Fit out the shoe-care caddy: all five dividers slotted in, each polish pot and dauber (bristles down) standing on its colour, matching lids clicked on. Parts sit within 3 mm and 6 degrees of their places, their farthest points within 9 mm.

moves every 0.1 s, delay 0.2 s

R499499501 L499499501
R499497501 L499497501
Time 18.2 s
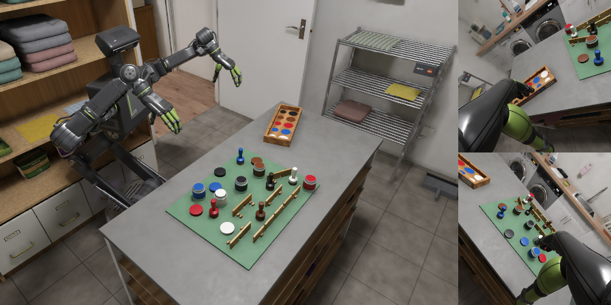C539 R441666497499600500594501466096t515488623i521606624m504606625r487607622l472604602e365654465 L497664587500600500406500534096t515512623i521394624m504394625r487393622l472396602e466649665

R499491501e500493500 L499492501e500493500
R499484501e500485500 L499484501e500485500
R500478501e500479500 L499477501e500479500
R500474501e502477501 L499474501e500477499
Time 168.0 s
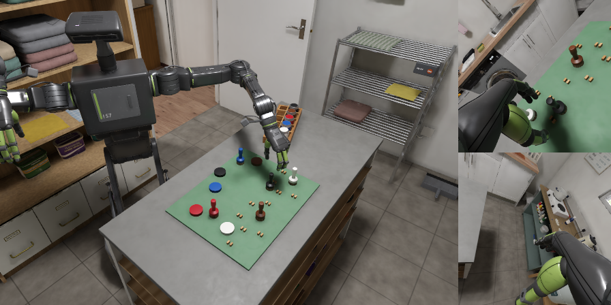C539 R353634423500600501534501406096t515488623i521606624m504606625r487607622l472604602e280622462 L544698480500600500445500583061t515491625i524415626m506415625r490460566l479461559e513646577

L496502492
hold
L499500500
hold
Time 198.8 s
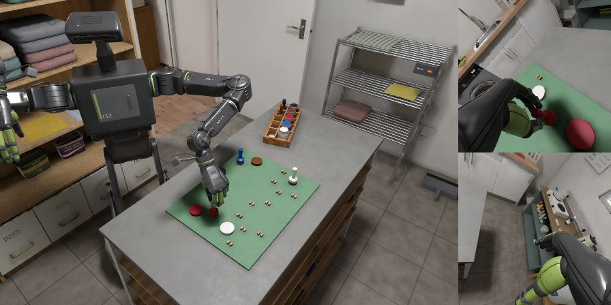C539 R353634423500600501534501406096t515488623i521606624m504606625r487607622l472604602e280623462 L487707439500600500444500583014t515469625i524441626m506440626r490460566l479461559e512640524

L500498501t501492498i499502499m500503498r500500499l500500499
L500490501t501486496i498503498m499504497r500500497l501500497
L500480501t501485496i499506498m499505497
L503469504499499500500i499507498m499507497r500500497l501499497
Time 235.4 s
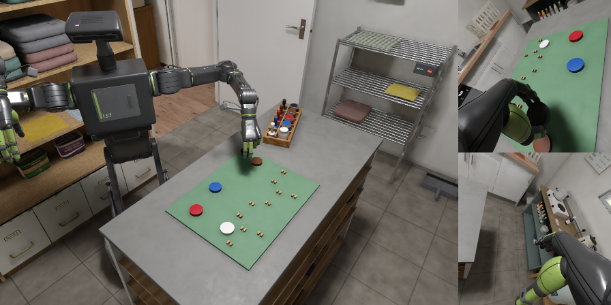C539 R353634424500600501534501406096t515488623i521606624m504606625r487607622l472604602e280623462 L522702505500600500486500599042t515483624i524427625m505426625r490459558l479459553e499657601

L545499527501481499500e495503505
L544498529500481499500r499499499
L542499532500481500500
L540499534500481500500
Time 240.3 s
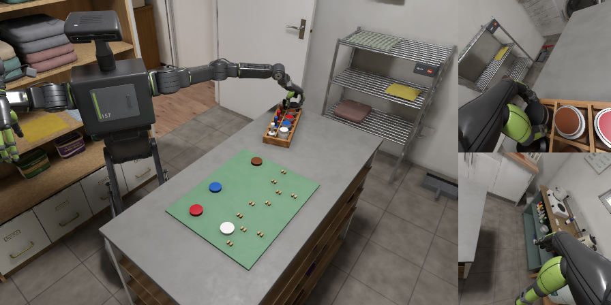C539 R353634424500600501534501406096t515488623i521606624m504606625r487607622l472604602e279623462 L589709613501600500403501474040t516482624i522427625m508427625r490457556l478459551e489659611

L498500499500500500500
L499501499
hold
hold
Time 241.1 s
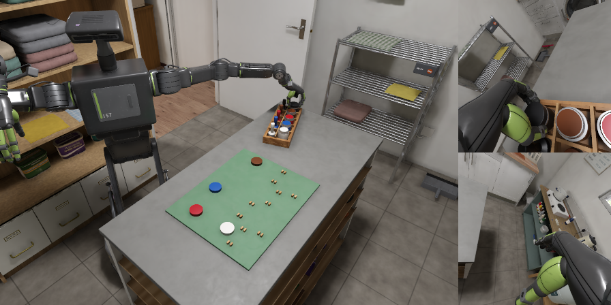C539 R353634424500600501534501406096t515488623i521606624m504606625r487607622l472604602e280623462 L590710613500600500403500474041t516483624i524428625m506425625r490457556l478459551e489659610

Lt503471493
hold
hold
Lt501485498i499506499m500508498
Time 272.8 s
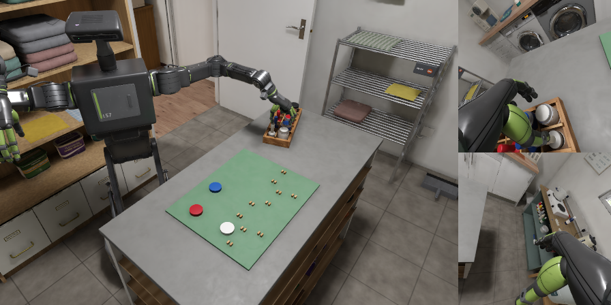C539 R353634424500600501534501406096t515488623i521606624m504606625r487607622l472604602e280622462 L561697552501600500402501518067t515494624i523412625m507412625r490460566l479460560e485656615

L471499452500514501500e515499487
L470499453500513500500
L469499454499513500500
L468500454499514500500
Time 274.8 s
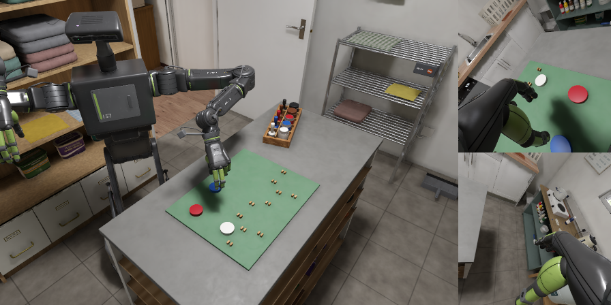C539 R353635423500600501534501406096t515488623i521606624m504606625r487607622l472604602e280623462 L486699457501600500465500594067t515494624i523412625m507412625r490460566l479460560e516641549

L471526476499509500500e492509464
L481527485499506500500e493511474
L490525493500504500500
L496517498
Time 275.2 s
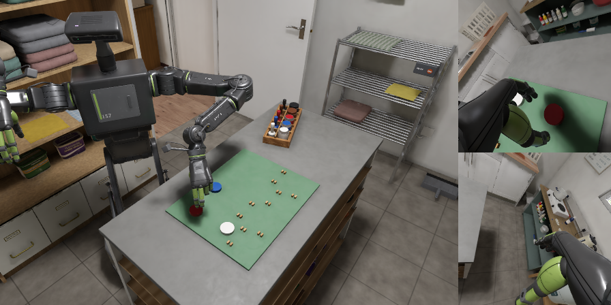C539 R353635423500600501534501406096t515488623i521606624m504606625r487607622l472604602e279623462 L471709444501600500481500598067t515494624i523412625m507412625r490460566l479460560e513643530

L499511501
L500504501
L500501501
hold
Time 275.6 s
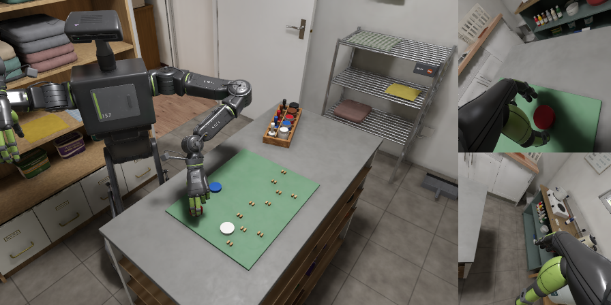C539 R353634423500600501534501406096t515488623i521606624m504606625r487607622l472604602e279622462 L470716443501600500483500599067t515494624i523412625m507412625r490460566l479460560e512646526

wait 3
L501499502
L501499503
hold
hold
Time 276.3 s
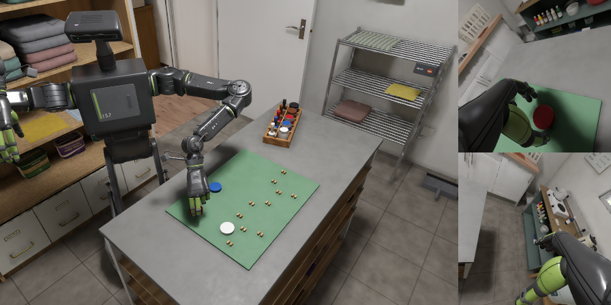C539 R353634423500600501534501406096t515488623i521606624m504606625r487607622l472604602e279622462 L470716443501600500483500599067t515494624i523412625m507412625r490460566l479460560e512647526

hold
L500507500t500495500i500505500m500505500
L501514500
L501514500i500505500m500505500
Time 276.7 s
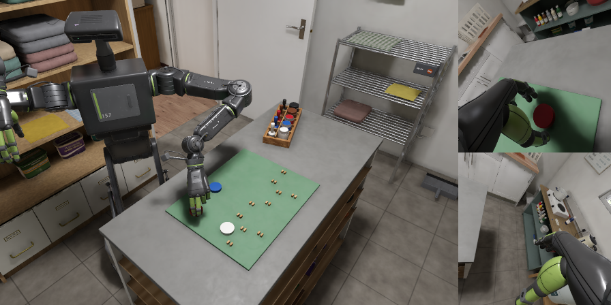C539 R353634423500600501534501406096t515488623i521606624m504606625r487607622l472604602e279622462 L470717443501600500483500599067t515494624i523412625m507412625r490460566l479460560e512647526

L500510501t500496500i500505500m500505500
L499505501499500500500t500496500i500505500m500505500
Lt500496500i500505500m500505500
Lt500496500i500505500m500505500
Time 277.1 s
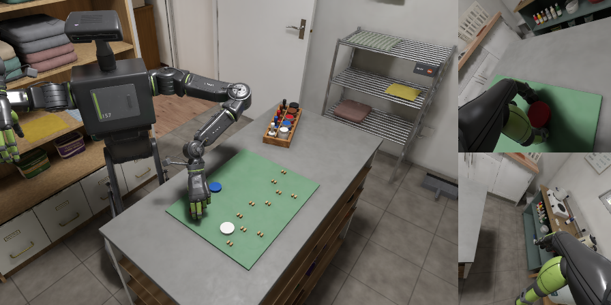C539 R353634423500600501534501406096t515488623i521606624m504606625r487607622l472604602e279622462 L470722443501600500483500599054t515488624i523419625m507419625r490460566l479460560e512650525

Lt500496500i500505500m500505500
Lt500496500i500505500m500505500
Lt501500500i500505500m499500500
Lt500499500i500501500m500501500
Lt501484498i500507499m500507498r500499499l500500499
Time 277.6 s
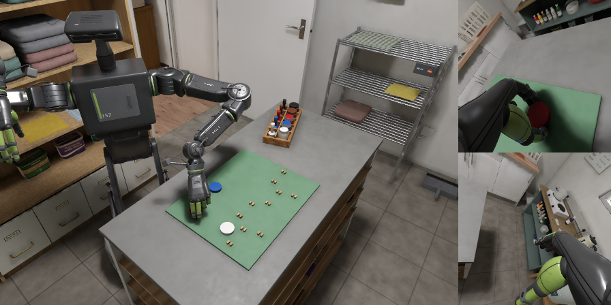C539 R353634423500600501534501406096t515488623i521606624m504606625r487607622l472604602e279622462 L470722443501600500483500599047t515487625i523425626m507425626r490460566l479460560e512650525

L500499501t502469493i499514497m500514496r500500497l500500497
L500491501t504459487i498520495m499519493
L501480501m499519493r500500497
L501468502t504461487i498522494m499522492r500500497l501499498e503483505
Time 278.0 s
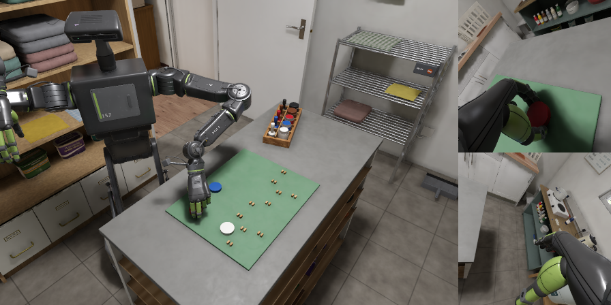C539 R353634423500600501534501406096t515488623i521606624m504606625r487607622l472604602e279622462 L470722443500600500483500598043t515483624i524426625m506425625r490460564l479460558e512650525

L504459504500499500500i498522494r500500497l501499498e502479508
L512456510500496500500r500500497l501499498e505481518
L521459518500493500500t503461487r500500497l500500498e506485527
L530469525500490500500
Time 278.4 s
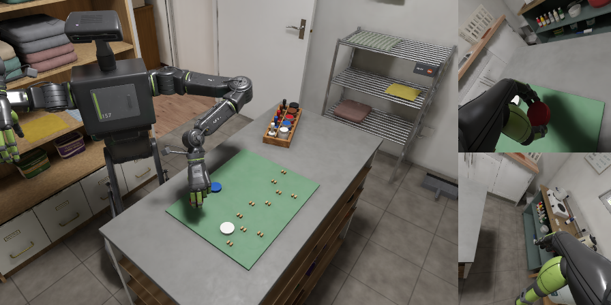C539 R353635423500600501534501406096t515488623i521606624m504606625r487607622l472604602e279622462 L472708444501600500481500598042t515483624i525426625m506426625r490460561l479460555e513644528

L536481531500488501500r500499497l500500498
L539490534500486501500
L539496535500486500500
L538499535501486499500r499499499l500499498
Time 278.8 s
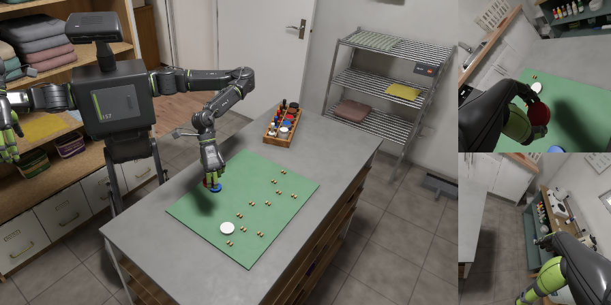C539 R353634424500600501534501406096t515488623i521606624m504606625r487607622l472604602e280623462 L485696455500600499466501594042t515483624i525427625m506426625r490460558l479459553e516640543

L537499536501486499500
L537499537500486500500
L537499538500486500500m500521493r500498499
L536499539500487500500
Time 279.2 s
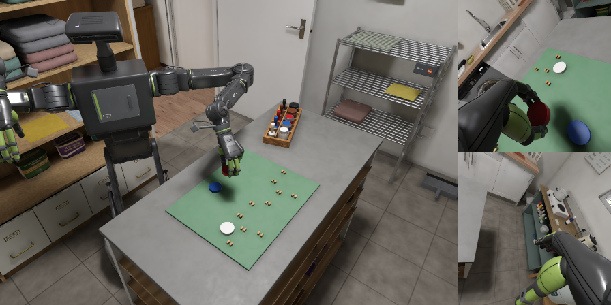C539 R353634423500600501534501406096t515488623i521606624m504606625r487607622l472604602e280623462 L502696471500600500446501584042t515483624i525427625m506426625r490459556l478458551e516644562

L535499539500487500500
L534499540501486500500
L533499540501486499500
L532500541500486499500e483510530
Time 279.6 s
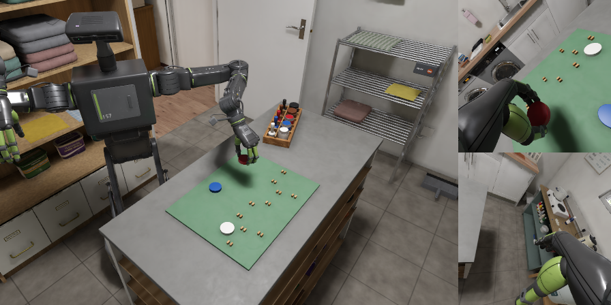C539 R353634424500600501534501406096t515488623i521606624m504606625r487607622l472604602e280623462 L518696487500600499430500572042t515483624i525427625m506426625r490457556l478458551e511648581

L532499541500486500500e482513530
L531499542500486500500
L531499542500486500500
L529499543501486500500
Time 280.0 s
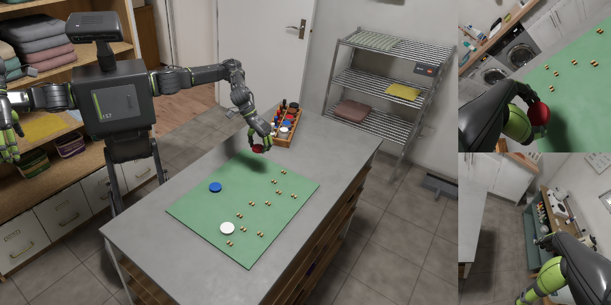C539 R353634424500600501534501406096t515488623i521606624m504606625r487607622l472604602e280623462 L533696505500600499417500555042t515483624i525427625m506426625r490457556l478458551e504652595

L529498543501486499500
L528499543500486499500e484506517
L527499544500486500500e484508516
L526499545500486500500e485506514
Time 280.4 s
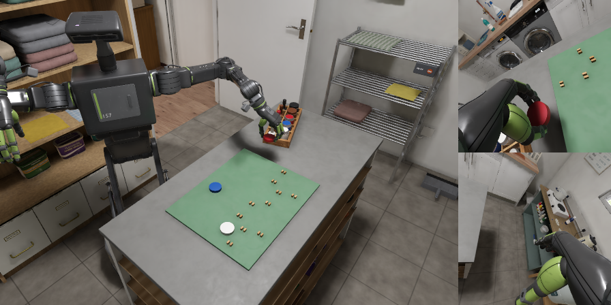C539 R353634424500600501534501406096t515488623i521606624m504606625r487607622l472604602e280623462 L547696524500600500407500537042t515483624i525427625m506426625r490457556l478458551e497654604

L526499545501486500500e488503511
L525499545501486500500e489502510
L524499545500486499500e490503508
L523500546500486499500e491502507
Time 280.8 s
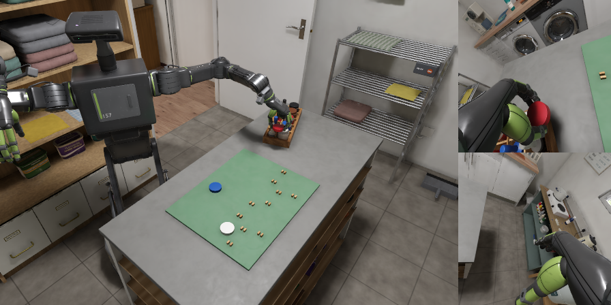C539 R353634424500600501534501406096t515488623i521606624m504606625r487607622l472604602e280623462 L559696544500600500401500516042t515483624i525427625m506426625r490457556l478458551e490657610

L522500546500486500500e494500505
L521502547501486500500e495501504
L520504546501487499500
L518507542500488499500
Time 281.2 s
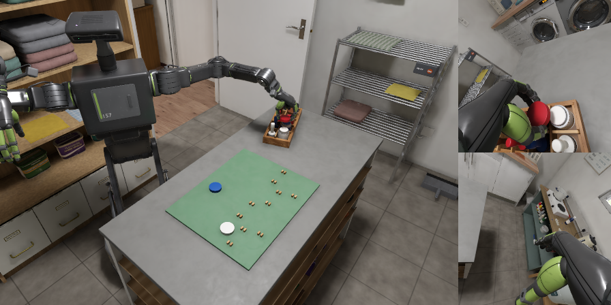C539 R353634424500600501534501406096t515488623i521606624m504606625r487607622l472604602e280623462 L569697564500600499400500495042t515483624i525427625m506426625r490457556l478458551e487657613

L515510537500489500500
L510512527501492500500
L506512516501495499500
L502509507
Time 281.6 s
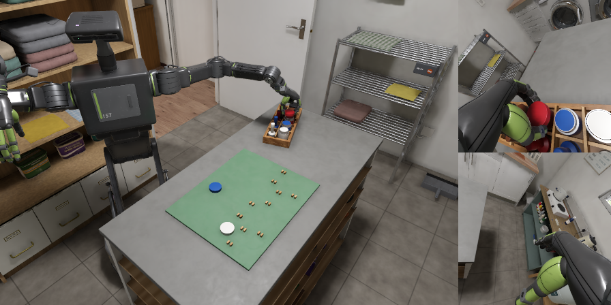C539 R353634424500600501534501406096t515488623i521606624m504606625r487607622l472604602e280623462 L577701582500600499403500477042t515483624i525427625m506426625r490457556l478458551e485658614

L500505502
hold
hold
L499499499
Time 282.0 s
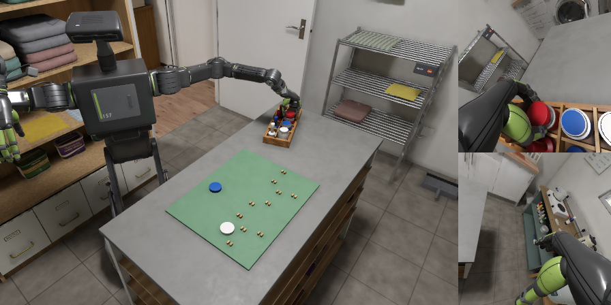C539 R353634424500600501534501406096t515488623i521606624m504606625r487607622l472604602e280623462 L578705585501600500403501475042t515483624i525427625m506426625r490457556l478458551e485658614

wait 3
L499498498
hold
L499498498
hold
hold
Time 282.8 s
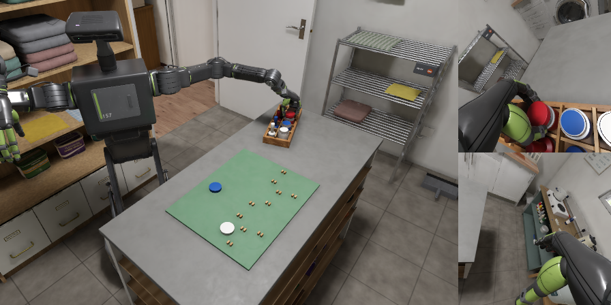C539 R353634424500600501534501406096t515488623i521606624m504606625r487607622l472604602e280623462 L578705585501600500403501475042t515483624i525427625m506426625r490457556l478458551e485658614

L499501499501499501500
L499504499502499501500
L500505499
L500505499
L499503499
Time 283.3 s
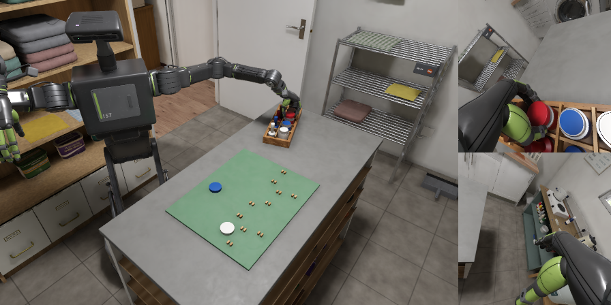C539 R353634424500600501534501406096t515488623i521606624m504606625r487607622l472604602e280623462 L578706584500600501404500474042t515483624i525427625m506426625r490457556l478458551e486658614

L499501500
L499501500
L499502500
hold
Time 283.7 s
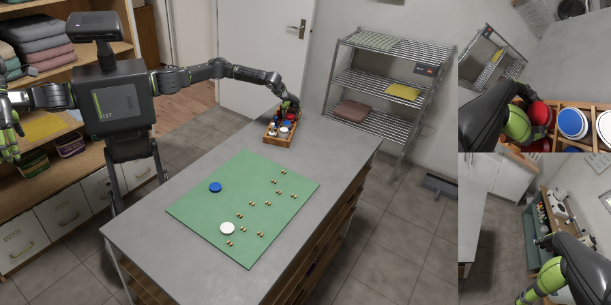C539 R353634424500600501534501406096t515488623i521606624m504606625r487607622l472604602e280623462 L578708584500600502403500474042t515483624i525427625m506426625r490457556l478458551e486658613

hold
Lt503469492i497517496m500516495
Lt501489499i499506499m500506499
Lt500501500i500499500m500499500
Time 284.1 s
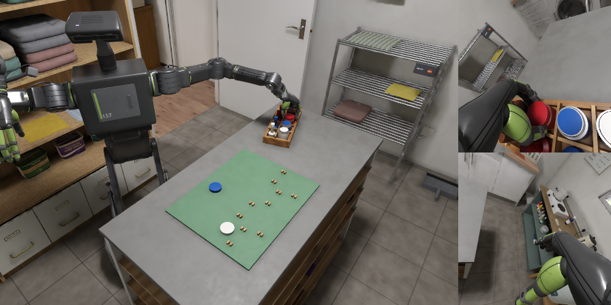C539 R353634424500600501534501406096t515488623i521606624m504606625r487607622l472604602e280623462 L578709585500600502404500474042t515483624i525427625m506426625r490457556l478458551e486659613

Lt500503500i501497500m500497500
Lt500504499i500495500m500495500
Lt500508500i500490500m500490500r500502504l500501504
Lt500505500i499493500m500493500r500501504l500501503
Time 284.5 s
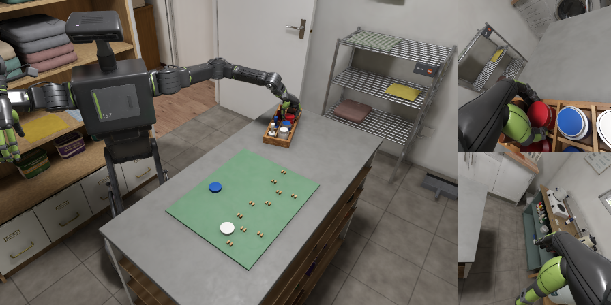C539 R353634424500600501534501406096t515488623i521606624m504606625r487607622l472604602e280623462 L578709585500600502404500474048t515486625i525424625m507423625r490457556l478458551e486659613

Lt500502500m500497500r500502507l501502506
Lt500498500i499500500r500500504l500501503
L500498499r500500504
Lr500500502l500500502
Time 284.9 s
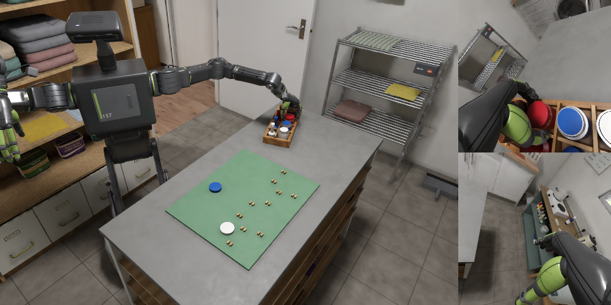C539 R353634424500600501534501406096t515488623i521606624m504606625r487607622l472604602e280623462 L578709585500600502404500474060t515491624i524416625m507416625r490459561l479460555e486659613

L499497499r500500502
L499495499
L499487500r500501501l501500502e500500500
L499480501499500500500r500501501e498501501
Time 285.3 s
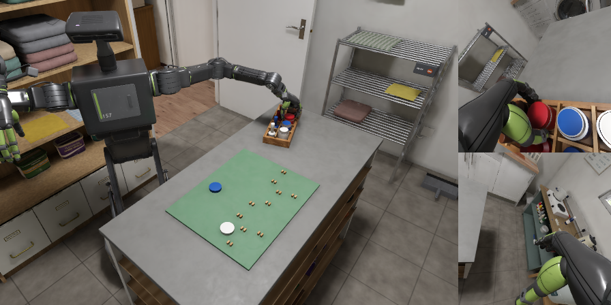C539 R353634424500600501534501406096t515488623i521606624m504606625r487607622l472604602e280623462 L578708585500600502404500474058t515490624i523417626m507417626r490459564l478461558e486659613

L499485500
L499494500499500500500r500500501
hold
hold
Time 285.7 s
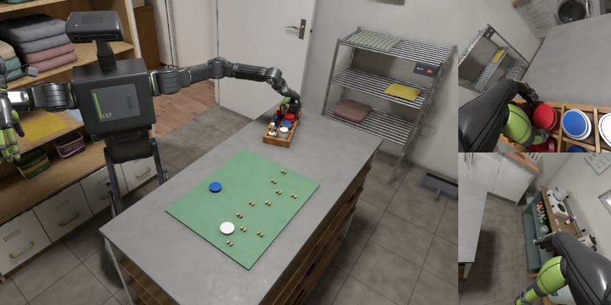C539 R353634424500600501534501406096t515488623i521606624m504606625r487607622l472604602e280623462 L578703585500600501404500474058t515490624i523417626m507417626r490460565l479461559e486659614

Lt500495500i500505500m500505500
hold
Lm500505500
Lt500496500i500505500m500505500
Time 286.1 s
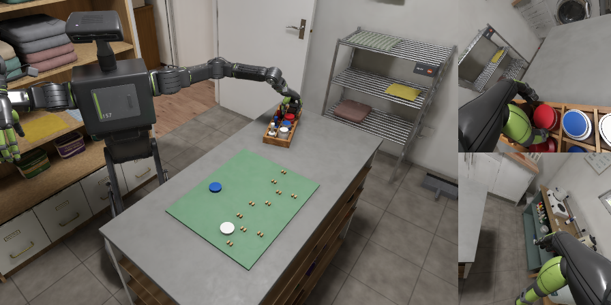C539 R353634424500600501534501406096t515488623i521606624m504606625r487607622l472604602e280623462 L578703585500600500404500474054t515488624i523419626m507419626r490460566l479461560e486659614

Lt500496500i500505500m500506500
Lt500496500i500505500m500506500
Lt500496500i500505500m500506500
Lt499496500i500506500m500506500
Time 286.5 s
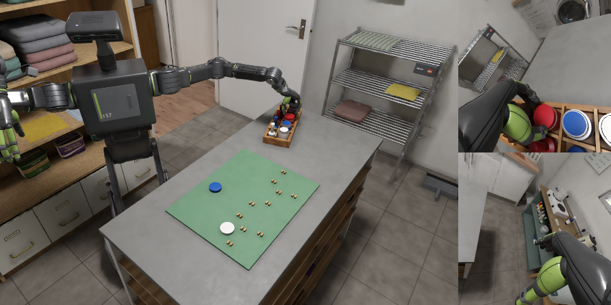C539 R353634424500600501534501406096t515488623i521606624m504606625r487607622l472604602e280623462 L578703585500600500404500474042t516483624i523425626m507426626r490460566l479461560e486659614

Lt499496500i500506500m500506500
Lt500495500i500506500m500506500
Lt500495500i500506500m500506500
Lt500495500i500506500m500506500
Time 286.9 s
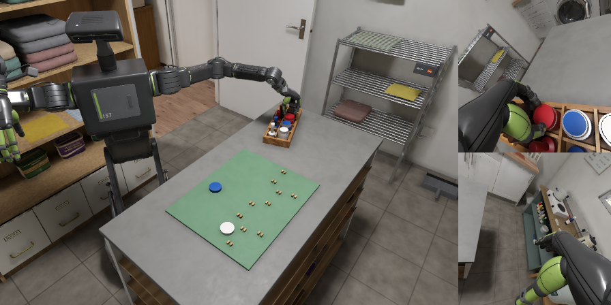C539 R353634424500600501534501406096t515488623i521606624m504606625r487607622l472604602e280623462 L578703585500600500404500474031t515478625i523432626m506433626r490460566l479461560e486659614

Lt500495500i500506500m500506500
Lt500495500i500506500m500506500
Lt500495500i500506500m500506500
Lt500495500i500506500m500506500
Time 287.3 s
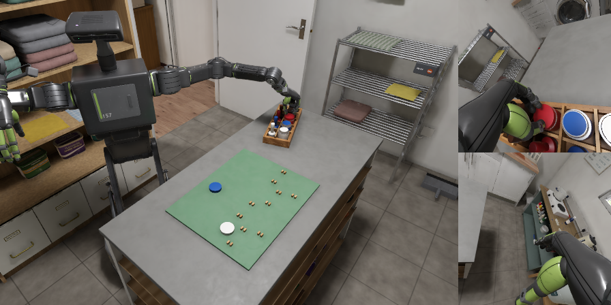C539 R353634424500600501534501406096t515488623i521606624m504606625r487607622l472604602e280623462 L578703585500600500404500474018t515472625i523439626m506440626r490460566l479461560e486659614

Lt500494500i500506500m500506500
Lt500494500i500506500
Lt500494499
Lt500494499i500503499
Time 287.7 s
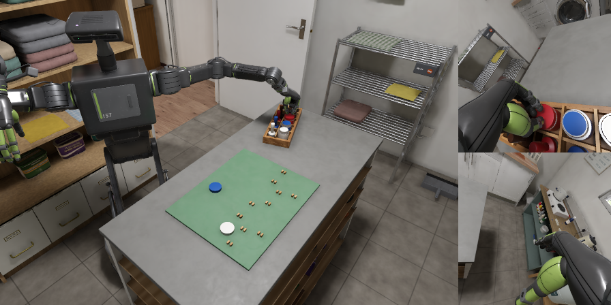C539 R353634424500600501534501406096t515488623i521606624m504606625r487607622l472604602e280623462 L578703585500600500404500474004t515466625i524446626m507448626r490460566l479461560e486659614

Lt500495500
hold
L499499499t500496500
Lt501492497i499505498m499505497r500500499l500500499
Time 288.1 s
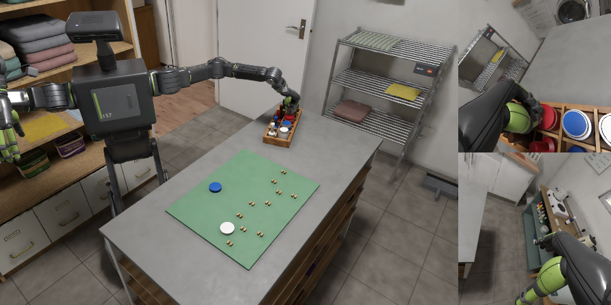C539 R353634424500600501534501406096t515488623i521606624m504606625r487607622l472604602e280623462 L578703585500600500404500474000t515460624i524449625m507449626r490460566l479461560e486659614

Lt502479491i497511496m499511494r500500497l500500498
Lt503476488i496513494m499513492l500500497
Lt501485494i497508497m499507496r500500497l501500497
L500499499t500495498i499503499m500503499r500500497
Lt500501500i500501500m502499501r500500497l501499498
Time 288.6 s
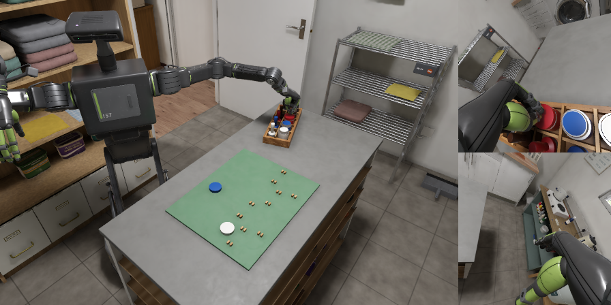C539 R353634424500600501534501406096t515488623i521606624m504606625r487607622l472604602e280623462 L578703585500600500404500474000t515456623i524451625m506451625r490460564l479460558e486659614

L499499499r500500497l500500498
Lt500499499r500499498l500500498
L499499500l500500499
hold
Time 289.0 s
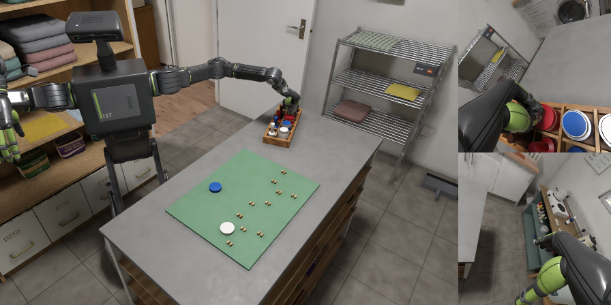C539 R353634424500600501534501406096t515488623i521606624m504606625r487607622l472604602e280623462 L579703585500600500404500474000t515458624i524450626m506451625r490460560l479460555e486659613

Lr499499501l500500501
L499499499l500500501
hold
L499500499
L499502499
L499503499
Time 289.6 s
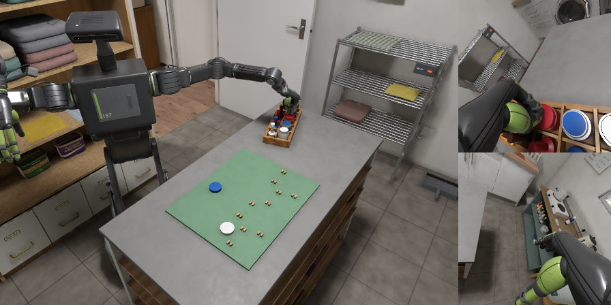C539 R353634424500600501534501406096t515488623i521606624m504606625r487607622l472604602e280623462 L579703585500600500404500474000t515459623i524450626m506451625r490458560l479460555e486659614

L499504500
L499505500
L499505499
L499506499
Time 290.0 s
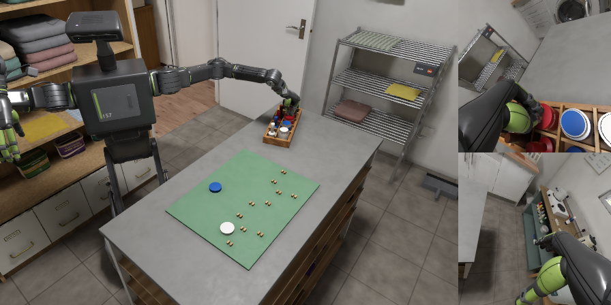C539 R353634424500600501534501406096t515488623i521606624m504606625r487607622l472604602e280623462 L579705585500600500403500474000t515459623i524450626m506451625r490458560l478460555e486659614

L499508499t501492497i499504498m500503498
L499510500t503477490i497511495m499510494
L499513500t505465481i494517491m498516490r500500498l500499499
L498515500t505466481m498515490r500499497l500499498
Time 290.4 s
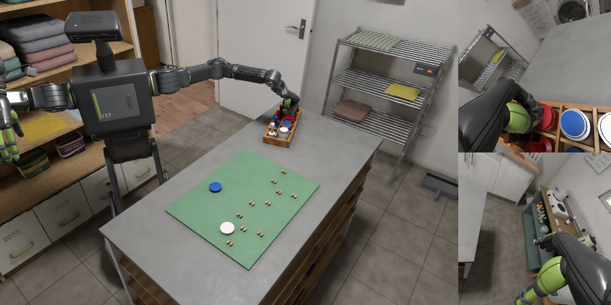C539 R352634424500600501534501406096t515488623i521606624m504606625r487607622l472604602e280623462 L579706585501600500403501474000t515458623i524451625m506452624r490458560l478460555e486659614

L498516499i494515492
L498519499r500499497l500499498
L498518499l500499498
L498516501i495516491
